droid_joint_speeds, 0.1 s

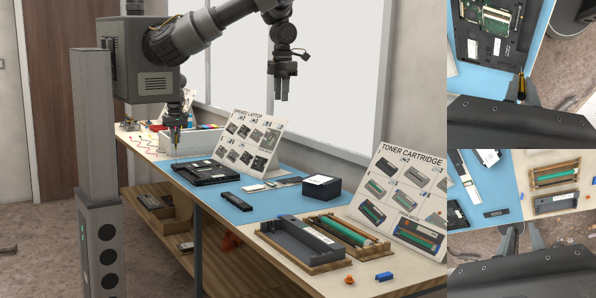R joints 128 40 -124 123 -69 20 -12, 449 -291 1242, 0 0 -100, -1 -100 0, 30. L joints 81 64 -121 114 -56 -18 -135, 365 426 955, 0 0 -100, -100 2 0, 14. Torso joints 931. Base. Camera -498 -1609 1457, 47 85 -24, 88 -48 0

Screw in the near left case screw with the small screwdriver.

[0.00, 0.00, 0.00, 0.00, 0.00, 0.00, 0.00, 0.73, 0.00, 0.00, 0.00, 0.00, 0.00, 0.00, 0.00, 1.00, 0.000, 0.000, 0.000, 0.00]
